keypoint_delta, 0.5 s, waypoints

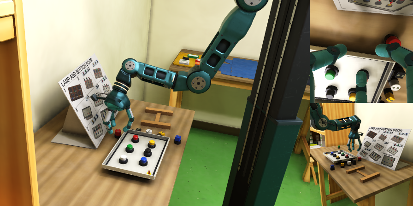R -98 611 1073, 0 100 0, 55 0 83, 51, tips 0 -34 153, 29 17 153, -29 17 153. Base. Camera 696, 4 42 91, 100 -9 0

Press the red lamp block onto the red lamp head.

R505498501501499503496500496t500499500i500500500m500501500 B499500500
